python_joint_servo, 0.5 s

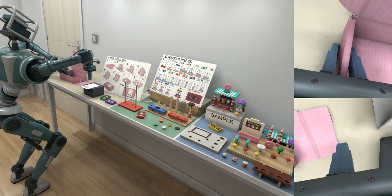R joints 111 36 -110 94 -73 82 -129, 485 -169 77, 0 0 -100, 5 -100 0, 0. L joints 111 46 -125 122 -132 61 -86, 506 193 23, 64 2 -77, 4 -100 1, 20. Torso joints 258. Base. Camera -488 -1514 600, 74 55 -39, 62 -78 7
right.servo_j([1.944, 0.632, -1.927, 1.648, -1.282, 1.429, -2.247])
right.gripper.move(0.000)
left.servo_j([1.936, 0.810, -2.184, 2.129, -2.303, 1.059, -1.506])
left.gripper.move(0.020)
torso.move(0.258)
base.move(0.000, 0.000, 0.000)

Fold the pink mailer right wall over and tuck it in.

right.servo_j([1.896, 0.621, -1.958, 1.638, -1.320, 1.369, -2.246])
left.servo_j([1.901, 0.805, -2.199, 2.119, -2.378, 1.059, -1.463])
torso.move(0.255)
